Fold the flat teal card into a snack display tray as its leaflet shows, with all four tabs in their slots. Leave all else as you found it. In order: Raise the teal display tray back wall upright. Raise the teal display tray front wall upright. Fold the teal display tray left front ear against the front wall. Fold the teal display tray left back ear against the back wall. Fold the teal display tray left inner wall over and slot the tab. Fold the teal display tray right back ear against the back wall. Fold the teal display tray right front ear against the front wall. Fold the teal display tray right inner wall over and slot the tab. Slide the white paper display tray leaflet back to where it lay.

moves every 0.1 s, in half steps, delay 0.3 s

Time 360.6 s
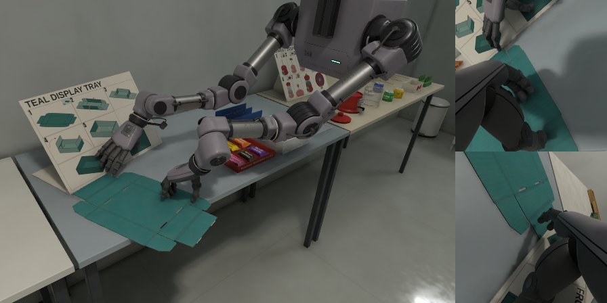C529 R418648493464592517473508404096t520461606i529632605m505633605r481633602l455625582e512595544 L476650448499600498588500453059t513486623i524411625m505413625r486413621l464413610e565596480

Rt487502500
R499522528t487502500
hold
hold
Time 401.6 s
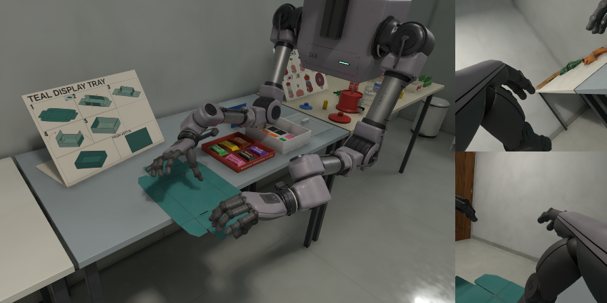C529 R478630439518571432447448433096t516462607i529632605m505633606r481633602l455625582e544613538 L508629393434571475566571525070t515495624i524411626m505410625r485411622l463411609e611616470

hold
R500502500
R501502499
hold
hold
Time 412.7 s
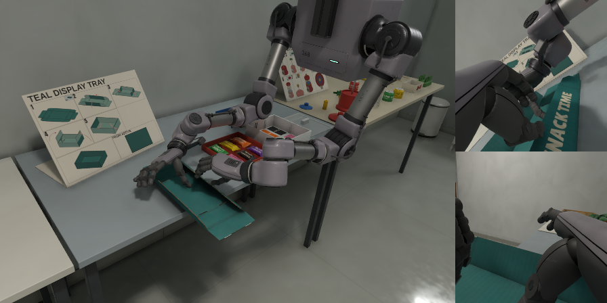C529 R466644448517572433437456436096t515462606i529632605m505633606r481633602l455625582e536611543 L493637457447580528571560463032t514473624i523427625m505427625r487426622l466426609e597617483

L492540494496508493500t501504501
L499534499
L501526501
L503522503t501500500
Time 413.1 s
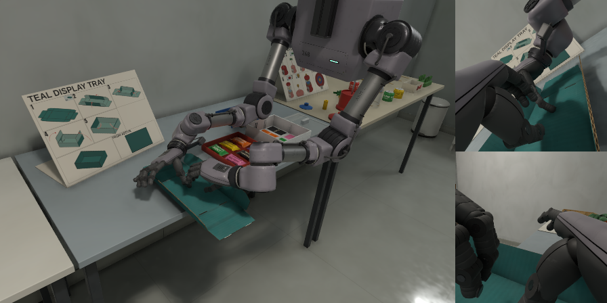C529 R466644448517572433437456436096t515462606i529632605m505633606r481633602l455625582e537611543 L489644453453583529572555457037t514479624i523427625m505427625r487426622l466426609e591614477

Rt491504502 L503518503
L501516504t500504500
Lt499506501
Lt499508501
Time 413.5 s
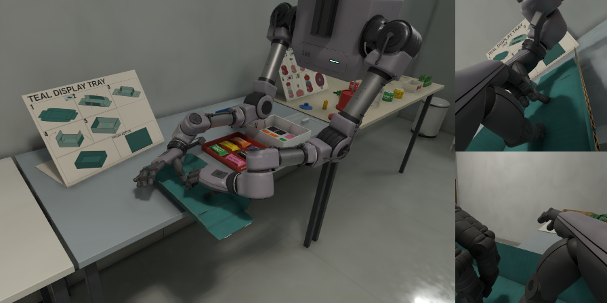C529 R466644448518572433438456436096t515462606i529632605m505633606r481633602l455625582e536610543 L489647453453584528572554456033t516475623i523427625m505427625r487426622l466426609e590614476

L500512508t499510502
R506502506 Lt499511502
R501470510 Lt498512502
R501440521493496504500 Lt498513502
R506434538497496497500t501500500 Lt498514502
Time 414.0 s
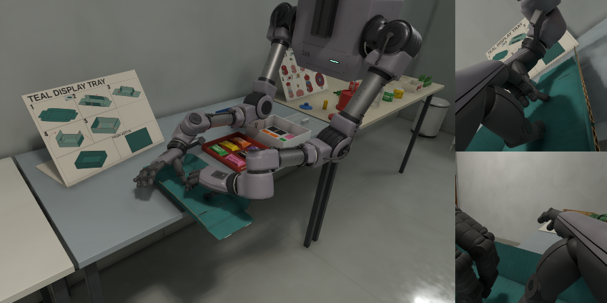C529 R466644448518572433438456435096t514463607i529632605m505633606r481633602l455625582e537611544 L489647452453584528572554456033t516474623i523427625m505427625r487426622l466426609e590614476

R522454554504498490500t507497499 Lt498515502
R537482567510498485500t508497499 Lt498515502
R544500574513500482500t505498499 Lt498516502
R544508574515502480500 Lt498517502
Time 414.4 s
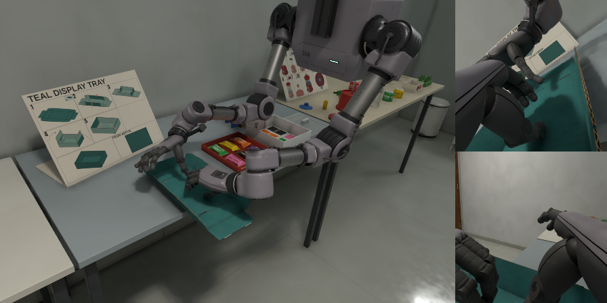C529 R468632455520572433438457435096t510465608i529632605m505633606r481633602l455625582e541613547 L489647453453584528572554456034t516476623i523427625m505427625r487426622l466426609e590614476

R540514567514504483500t501499499
R527530549514504489500 Lt498517501
R512542524511502495500 Lt498518501
R496540501507502496500 Lt498519501
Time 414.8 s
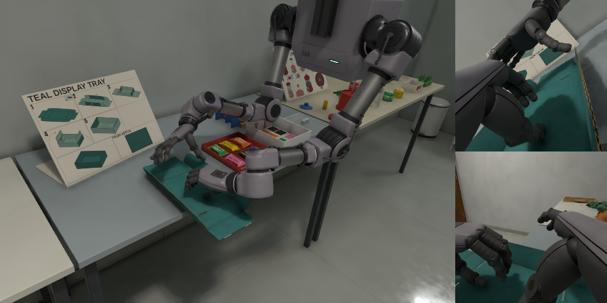C529 R478633470529575440432472432096t515463607i529632605m505633606r481633602l455625582e549618555 L489646453453584528572554456035t516476624i523427625m505427625r487426622l466426609e590613476

R482530487504502499500
R471512478503502503500 Lt497520501
R467504471501504504500
R467504468501506504500t495501500 Lt497520500
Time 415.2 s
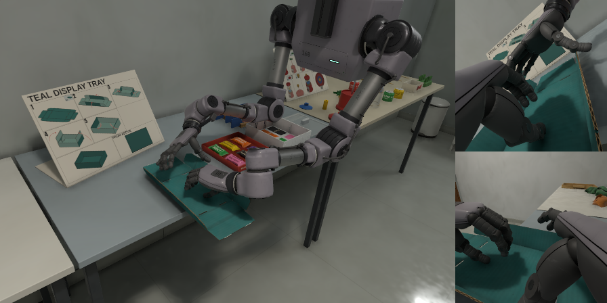C529 R477641472530577444430478432096t518462606i529632605m505633606r481633602l455625582e549618556 L489646453453584528572554457035t515477624i523427625m505427625r487426622l466426609e590613476

R472508471503504503500t494501500 Lt497520500
R481514480513498499500t495501500 Lt497521500
R492516491520492492500 Lt497521500
R503514503520490489500 Lt497522500
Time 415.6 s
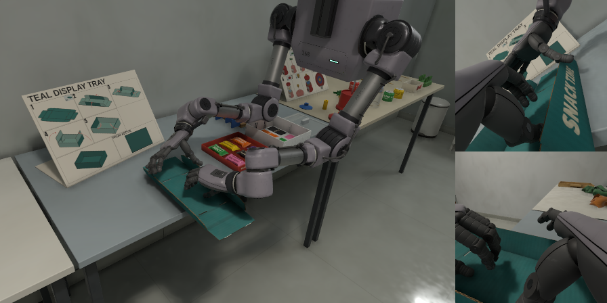C529 R470641466528579446428480433096t516462606i529632605m505633606r481633602l455625582e543615550 L488646453453584528572554457036t516478624i523427625m505427625r487426622l466426609e590614476

R514510514514490492500
R522502520
R525496523 Lt496521500
R525492520497500500500
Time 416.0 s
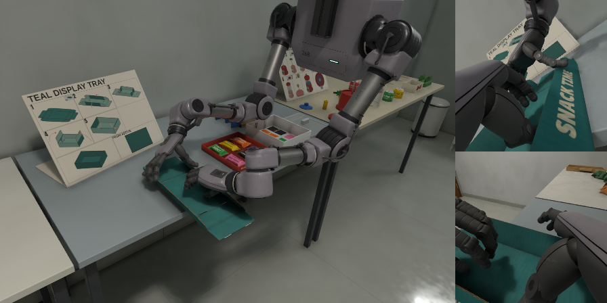C529 R470644466537584459432494427096t514463607i529632605m505633606r481633602l455625581e537612546 L488646453453584528572555457037t516479624i523427625m505427625r487426622l466426609e590614476

R518492516494500500500
R510498507t499499499
R506506503 L506508503
Rt500499499 L506480503
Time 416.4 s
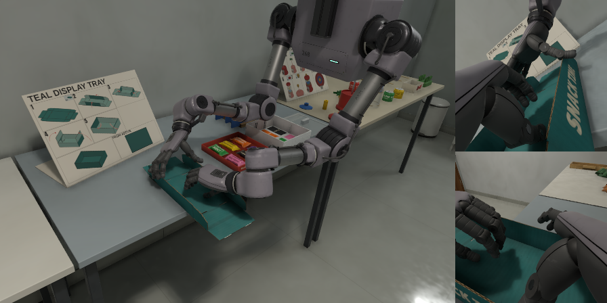C529 R474642470536583458433493426096t514463607i529632605m505633606r481633602l455626581e542614549 L488646453453584528572555457037t515478624i523427625m505427625r487426622l466426609e590613476

Rt500499500 L510452502
L516432499501498501500t499507500
Rl500499502 L531434495500492503500t502488500
Rt500499499 L562456493501484504500t503483500
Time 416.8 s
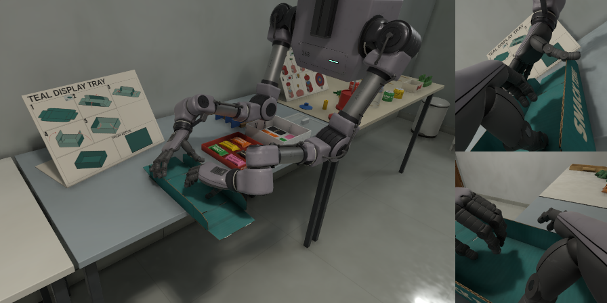C529 R474642470536583458433492426096t515462606i529632605m505633606r481633602l455626580e542615549 L489641453454584528572554457055t512497624i523427625m505427625r487426622l466426609e590614477

R503504500 L589480489504478507500t502486500
L602490488505476509500t501493500
Rt500499499 L596496488504476507500
L582510490503480506500
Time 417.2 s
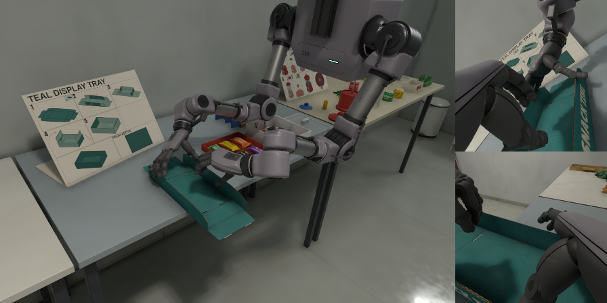C529 R474642470536583458433492426096t515462607i529632605m505633606r481633602l455625581e542615549 L501631451448582524574557465042t514483625i523427625m505427625r487426622l466426609e603619481

Rt500499499 L567528491503484506500
L543546492503488503500
L523548495
L507528499500498500500
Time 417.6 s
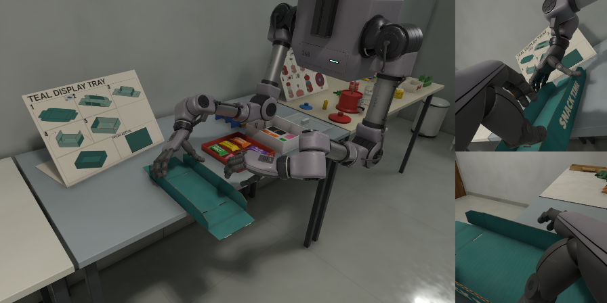C529 R474642470536583458433492426096t515462606i529632605m505633606r481633602l455625581e542614549 L519632449441579517576561478039t515480625i523427625m505427625r487426622l466426609e626622483

L503508500
Rt499499499
hold
hold
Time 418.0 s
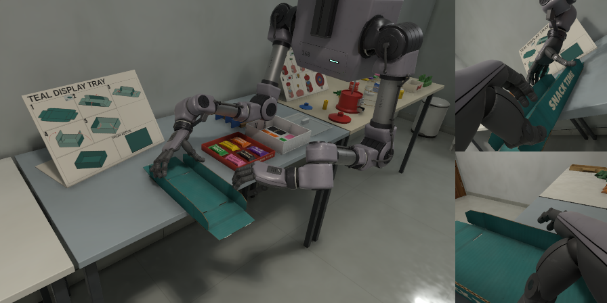C529 R474642470536583458433492426096t516462606i529632605m505633606r481633602l455625581e542615549 L521639448440579516576562481039t515480625i523427625m505427625r487426622l466426609e631622484

hold
L499500499
Rl500499500
hold
Rl500500499
Rl500500499
L501500499
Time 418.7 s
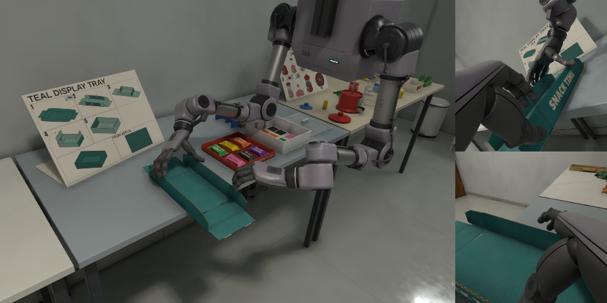C529 R474642470536583458433492426096t516462606i529632605m505633606r481633602l455625582e542615549 L521639448440579515576562481039t515480625i523427625m505427625r487426622l466426609e631622484

L489500488500502500500
Rl500500499 L474500475500504500500
L461500468499508499500
Rl500500499 L458500471499512499500
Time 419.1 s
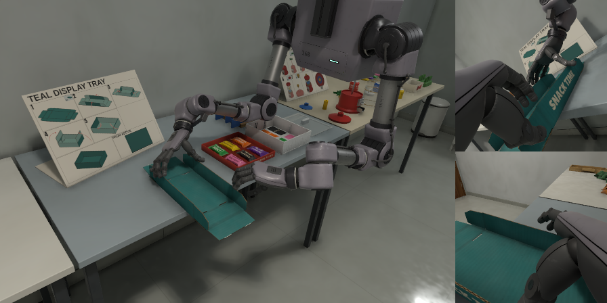C529 R474642470536583458433492426096t515462606i529632605m505633606r481633602l455624582e542615549 L520639447440579516576562480039t515480625i523427625m505427625r487426622l466426609e630622483

Rt498499499 L457500481499516496500
Rl500501498 L455500491499518496500
Rl500501497 L452500502499518499500t500499499
R503504500500500497500l500501497 L454500513499516499500
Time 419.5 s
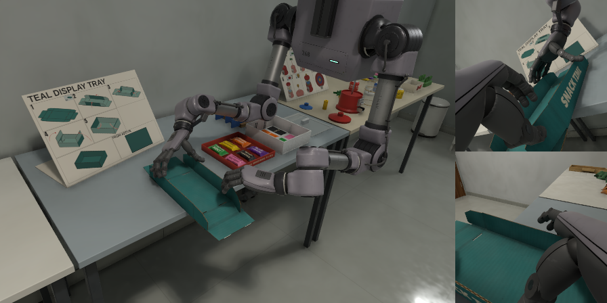C529 R474642470536583458433492427096t515462606i529632605m505633606r481633602l455624583e542615549 L512639442443580520575560473039t515481625i523427625m505427625r487426622l466426609e619620474

Rl500502496 L460500528499516496500
Rl499502496 L465498536499516496500t500499500
Rt499499499l499502495 L477500539499516499500
Rl499503494 L487502541499516499500t501498500
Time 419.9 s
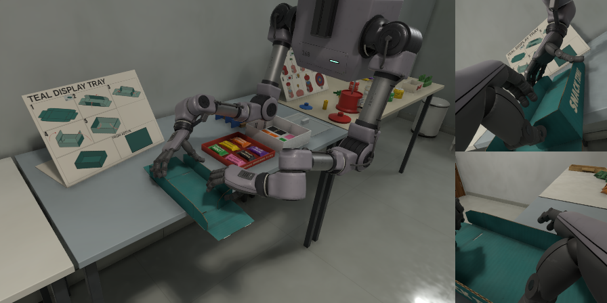C529 R474642470536583458432492427096t515462606i529632605m505633606r481633602l455625582e542615549 L502639444448581527572558463039t515480624i523427625m505427625r487426622l466426609e605618472

L496500540499514499500
L501500535499510499500
Rt500499500l500502496 L506502533500510497500
L512502530500512497500t500500501
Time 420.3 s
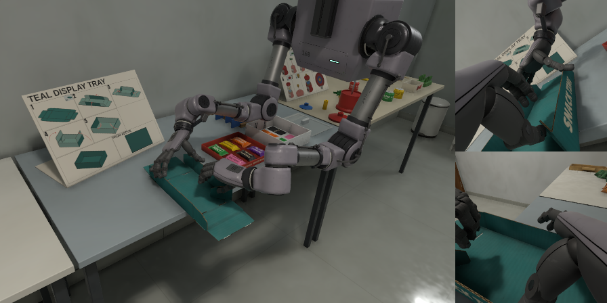C529 R475642470536583458433492427096t515462606i529632605m505633606r481633602l455627579e542615549 L499639453452582531568557454038t515479624i523427625m505427625r487426622l466426609e599617475

Rt500499499 L511500520
Rt499499499l500501497 L504498510
L500476500
Rl500501497 L495450491500498500500
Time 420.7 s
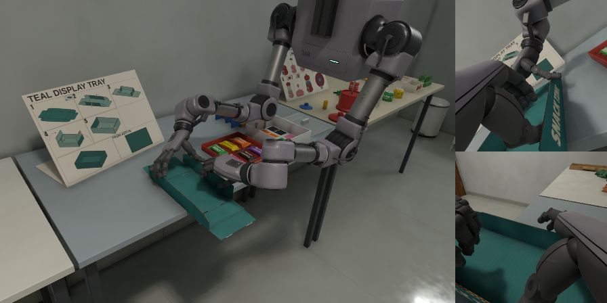C529 R475642470537583458433493426096t515462607i529632605m505633606r481633602l454627578e542614549 L500639459456583534566556449038t515480625i523427625m505427625r487426622l466426609e598617479

Rl500501497 L486452469500488500500
Rl500501497 L478468443500476503500
Rl500501497 L474484427501468504500
Rl500501497 L475494425501464504500
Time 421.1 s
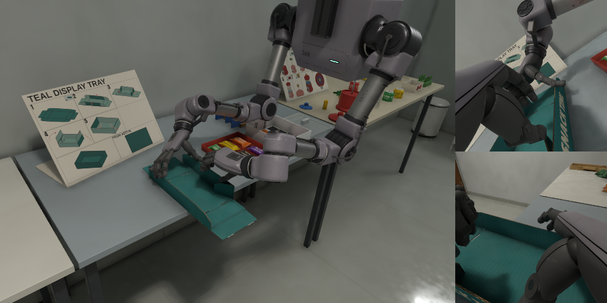C529 R475642470537583458433493426096t515462607i529632605m505633606r481633602l454627578e542614549 L499631457455583533568556452038t515479625i523427625m505427625r487426622l466426609e597616478

Rl500501497 L472500422501462504500
Rt499499499l500501498 L472500422501462504500
Rt499499498 L472500422500462503500
L472502422499462504500
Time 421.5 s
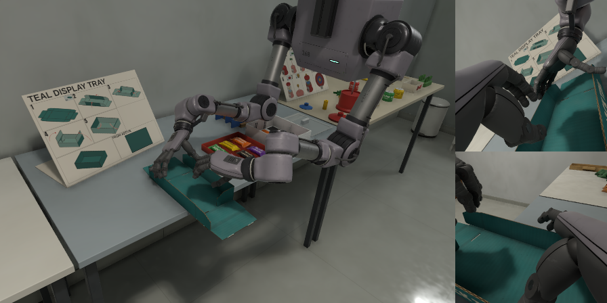C529 R475642470537583458433493426096t515462607i529632605m505633606r481633602l454627578e542614549 L493629440445581521576558471038t515479625i523427625m505427625r487426622l466426609e597615472

L472504422499462504500
L475508425500464503500
L483528447500474503500
L495552477499486501500
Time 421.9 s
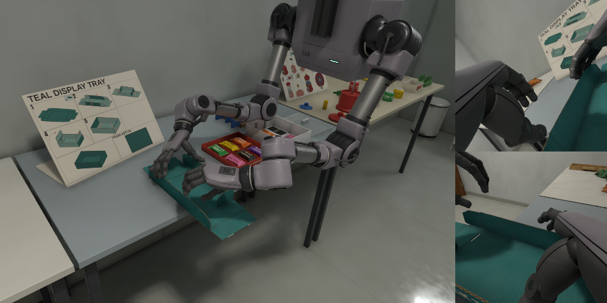C529 R475642470537583458433492427096t515462606i529632605m505633606r481633602l455627578e542614549 L486629422440580505579561493038t515479625i523427625m505427625r487426622l466426609e594614469

L513550504499496499500t500501499
L526530522500504500500
L531514532500510500500
L529506536500514497500t500501500
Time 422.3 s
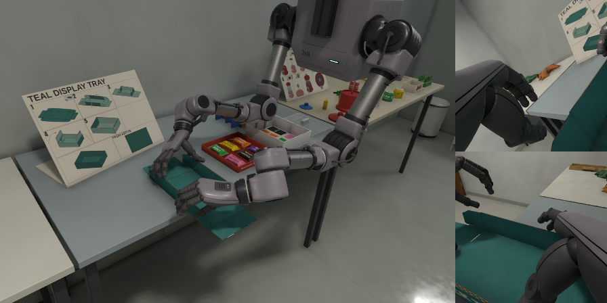C529 R474642470536583458433492427096t515462606i529632605m505633606r481633602l455627579e542615549 L485637415439579498579561503038t515479625i523427625m505427625r487426622l466426609e594613468

L523500541500518497500
L516500546500520497500
Rl500501497 L505500545500520497500t500501501
R500502500l500501497 L493500545500520497500
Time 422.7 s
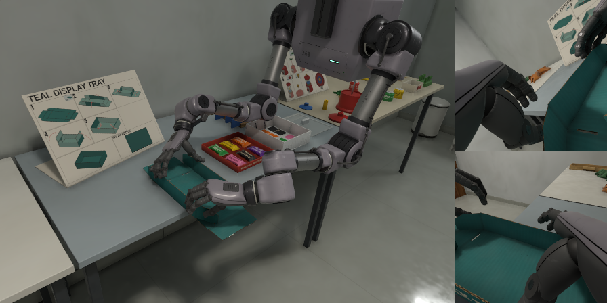C529 R475642470537583458433493427096t515462606i529632605m505633606r481633602l455627579e542614549 L491639423440580504580560495038t515479624i523427625m505427625r487426622l466426609e600616471

Rl500501497 L484498544500520497500
Rl500501497 L477500539500520497500
Rl500501497 L468500533500520497500t501499500
L463500525500520497500
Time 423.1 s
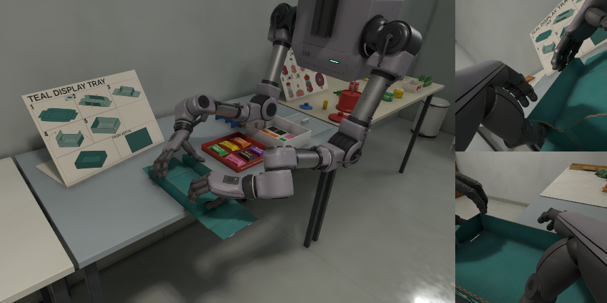C529 R475642470537583458433493426096t515462606i529632605m505633606r481633602l455627579e542614549 L490639433443581512579559483039t514481625i523427625m505427625r487426622l466426609e598616473

L460500513500516497500
L463500505500514497500t501498499
L466500499499514499500
L469500494499514499500
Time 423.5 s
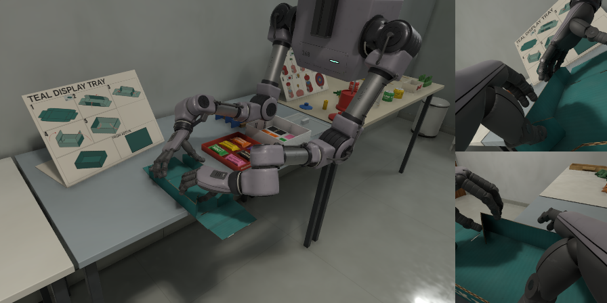C529 R474642470536583458433492427096t515462606i529632605m505633606r481633602l455627579e542614549 L483639439447582520577557471039t515481625i523427625m505427625r487426622l466426609e588612471

L477500494
Rl500501497 L492498497500504500500
L503480503t499499500
Rt499499499 L508458503
